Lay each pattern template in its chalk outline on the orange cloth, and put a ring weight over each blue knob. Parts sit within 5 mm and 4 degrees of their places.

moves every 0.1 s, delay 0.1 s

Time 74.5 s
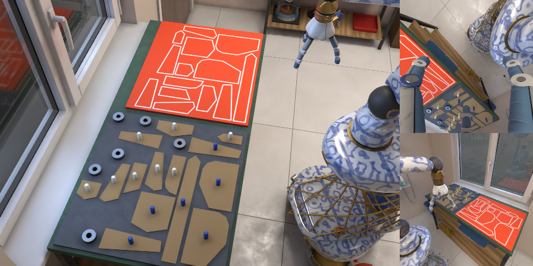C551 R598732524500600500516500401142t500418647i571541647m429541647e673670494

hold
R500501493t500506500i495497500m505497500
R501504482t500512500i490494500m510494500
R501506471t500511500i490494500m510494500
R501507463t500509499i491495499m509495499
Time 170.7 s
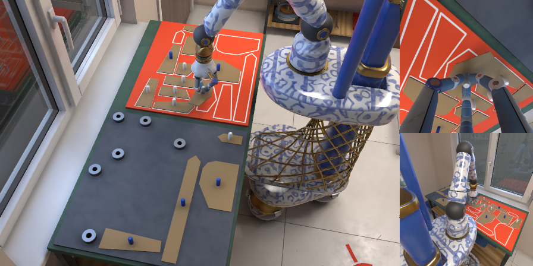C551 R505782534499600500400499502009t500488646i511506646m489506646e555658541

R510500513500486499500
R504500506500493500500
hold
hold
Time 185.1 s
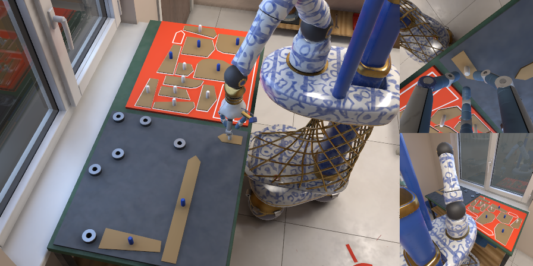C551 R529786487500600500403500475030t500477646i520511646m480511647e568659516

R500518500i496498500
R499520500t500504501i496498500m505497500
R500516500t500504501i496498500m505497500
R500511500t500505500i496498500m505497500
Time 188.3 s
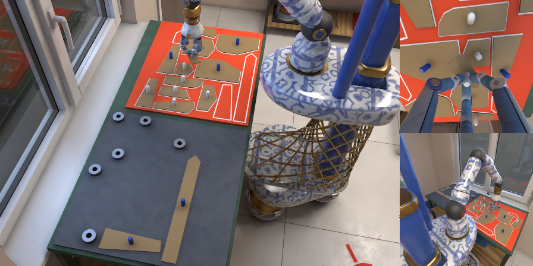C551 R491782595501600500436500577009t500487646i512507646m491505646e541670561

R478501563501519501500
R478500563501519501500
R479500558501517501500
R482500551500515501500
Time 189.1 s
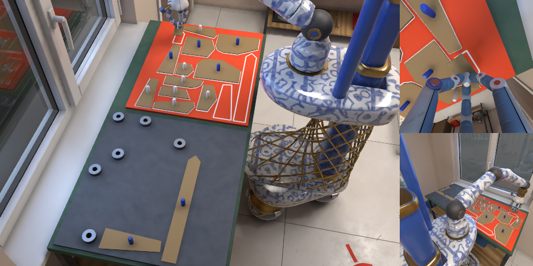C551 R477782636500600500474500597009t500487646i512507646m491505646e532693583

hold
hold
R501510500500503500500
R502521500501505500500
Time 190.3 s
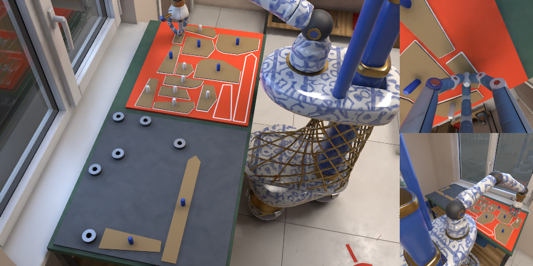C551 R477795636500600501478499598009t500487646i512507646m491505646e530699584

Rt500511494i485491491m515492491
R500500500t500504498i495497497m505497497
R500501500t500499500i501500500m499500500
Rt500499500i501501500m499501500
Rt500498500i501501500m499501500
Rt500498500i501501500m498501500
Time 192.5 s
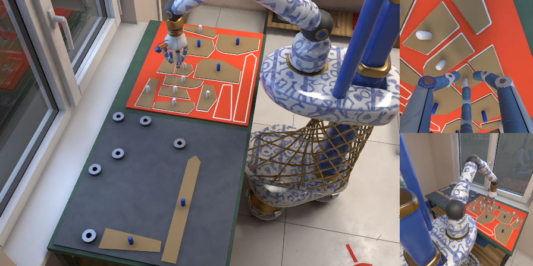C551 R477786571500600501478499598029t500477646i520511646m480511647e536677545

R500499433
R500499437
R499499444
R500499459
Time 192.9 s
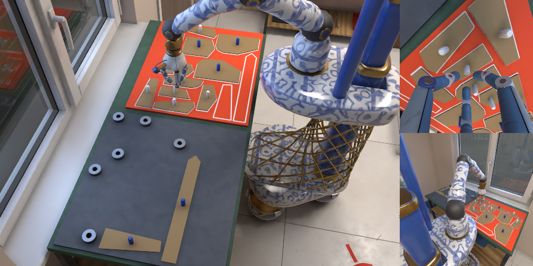C551 R477786541500600501478499598029t500477646i520511646m480511647e541676527

R500500473
R500500487
hold
hold
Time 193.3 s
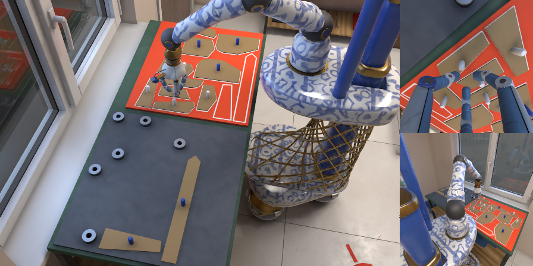C551 R477786534500600500478500598029t500477646i520511646m480511647e542677524

hold
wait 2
B500502500
B500506500
B500510500
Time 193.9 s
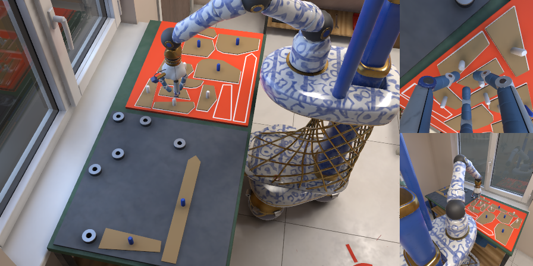C551 R477786533500600500478500598029t500477646i520511646m480511647e542677523

B500514500
B500519500
B500523500
B500526501
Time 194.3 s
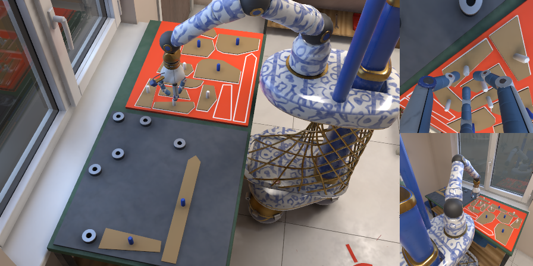C551 R475786527500600500478500598029t500477646i520511646m480511647e540677515

B500530501
B500534500
B500537500
B500539500
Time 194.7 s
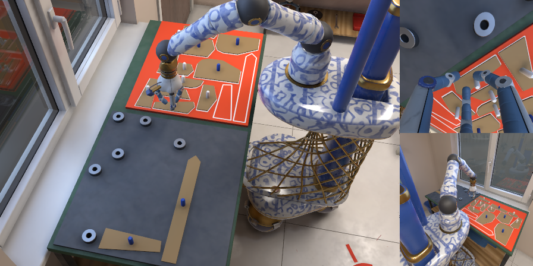C551 R473786514500600500478500598029t500477646i520511646m480511647e537677502

B500542501
B500545501
B500548501
B500550500
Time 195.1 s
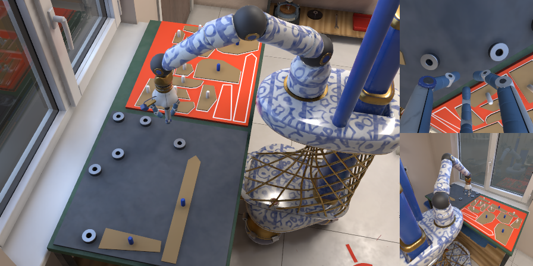C551 R469786495500600500478500597029t500477646i520511646m480511647e534677483

B500552500
B500553500
B500554501
B500554501
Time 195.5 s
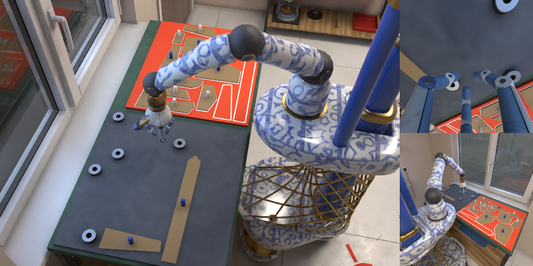C551 R466786476500600500478500597029t500477646i520511646m480511647e531677467

B500554501
B500556500
B500556500
B500555501
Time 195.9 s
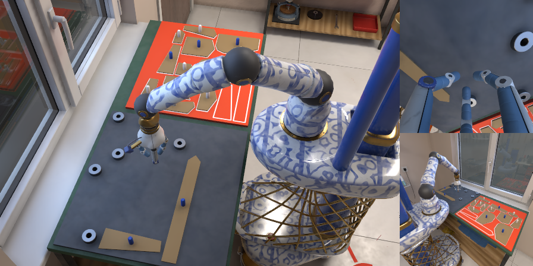C551 R461786453500600500477500597029t500477646i520511646m480511647e526677444

B500553501
B500552501
B500551500
B500549500
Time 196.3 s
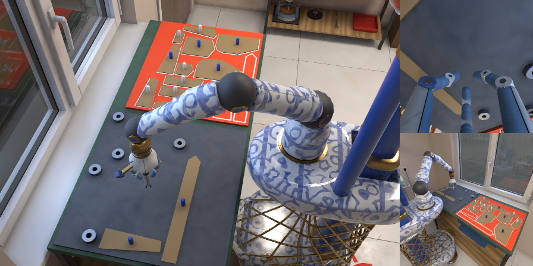C551 R456786428500600500477500597029t500477646i520511646m480511647e521677415

B500546500
B500544501
B500542501
B500539501
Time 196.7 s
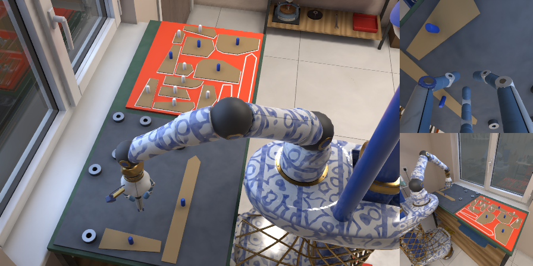C551 R453786408500600500477500597029t500477646i520511646m480511647e517677397

B500535500
B500532500
B500529500
B500525501
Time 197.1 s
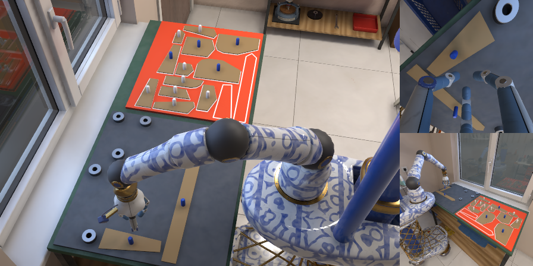C551 R450786394500600500477500597029t500477646i520511646m480511647e515677383

B500521500
B500517500
B499513500
B500509500
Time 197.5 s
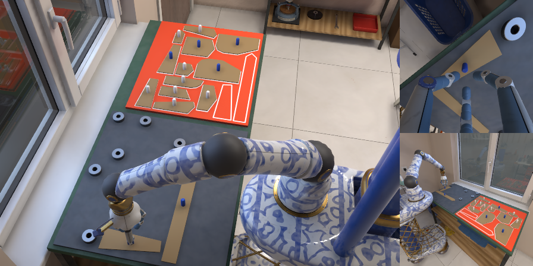C551 R448786385500600500477500597029t500477646i520511646m480511647e513677375

hold
hold
hold
hold
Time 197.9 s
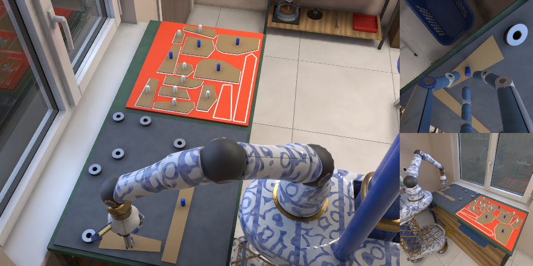C551 R448786384500600500477500597029t500477646i520511646m480511647e513677374

hold
hold
R500501500m501500500
R500510501t500504500i496498500m504498500
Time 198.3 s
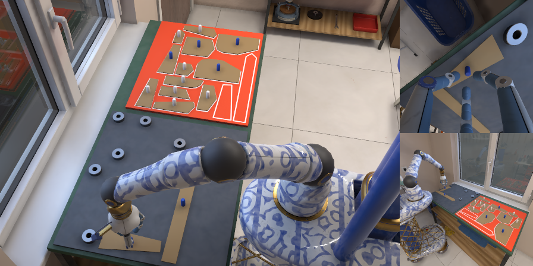C551 R448786384500600500477500597029t500477646i520511646m480511647e513677374

R499519503
R499520502t500504500m504497500
R500516501t500504500i496498500m504497500
R501511500t500504500m504497500
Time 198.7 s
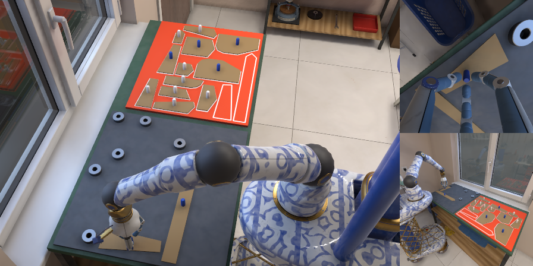C551 R448794384500600500477500597020t500482646i516509646m485509647e510681374

R500507500t500504500i496498500m505497500
Rt500504500i496498500m505497500
Rt500504500i496498500m505497499
Rt500502499i497498499m504498498
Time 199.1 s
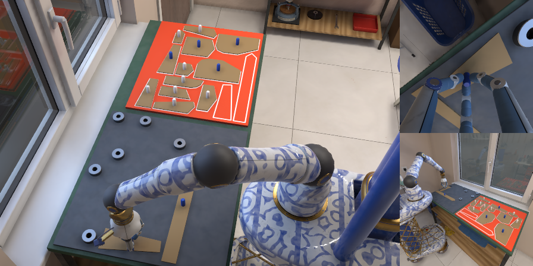C551 R448796384500600500477500597012t500486647i513508647m488506648e509682374

Rt500508496i489494494m512494493
R500498500t500513492i482490488m519490487
R500489500t500515492i480489487m520489486
R501479501i481489487
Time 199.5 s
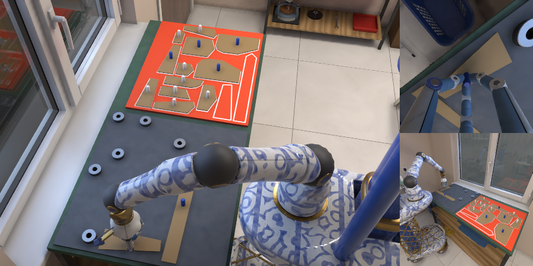C551 R448795384500600500477500597009t500488646i512507646m490506646e509682374

R502472505500499500500
R505471510500497500500
R511478522500493500500
R518487535500490500500
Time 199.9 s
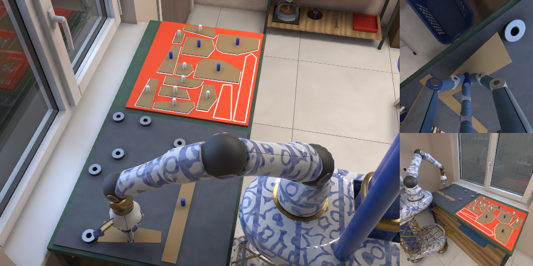C551 R450783389500600500472500596009t500488646i512507646m490506646e515673378

R524494548500486500500
R529497556500483499500
R531499558500483499500
R532500559500483499500
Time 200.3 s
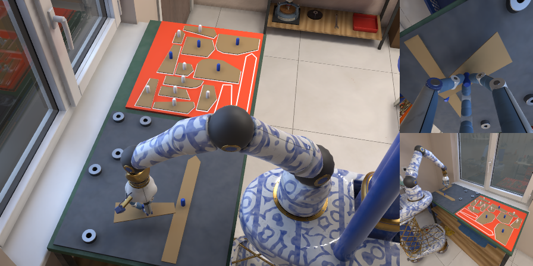C551 R462782411500600500451500587009t500488646i512507646m490505646e518665391

R532500560500482500500
R532499560501482500500
R531499559501482500500e507493533
R530500559500482499500e507496533
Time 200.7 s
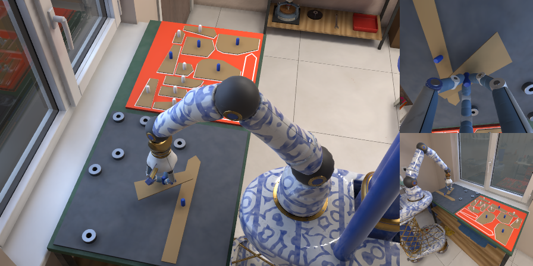C551 R475782437499600500430499571009t500488646i512507646m490505646e522660407

R530500559500483499500
R531500559500483499500
R532499559500482500500
R532500560500482500500
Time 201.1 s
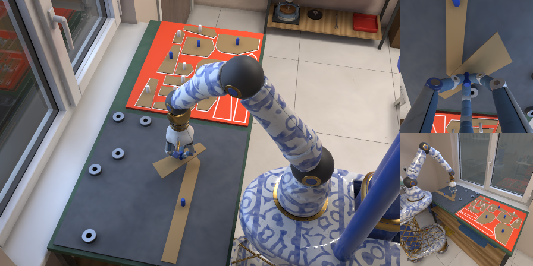C551 R488782462500600499414500551009t500488646i512507646m490505646e526659423

R531500560501482500500
R531500559501482500500
R531500559500482500500
R531500559500482500500
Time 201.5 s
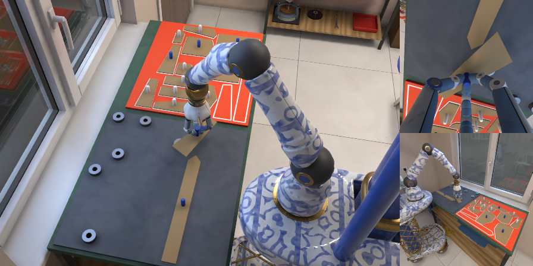C551 R502782487500600499404500527009t500488646i512507646m490505646e531662439

R530500559501482500500
R530499559501482500500m518490488
R531500559501482500500e514517534
R531501559500483500500e515520534
